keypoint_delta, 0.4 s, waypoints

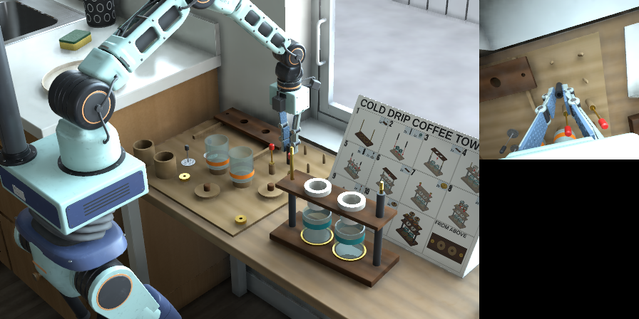R 90 1076 1803, 0 100 0, 69 0 -72, 17. Base. Camera 1881, -2 53 85, 100 4 0

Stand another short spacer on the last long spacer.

R500490499506500496494500508 B500500500
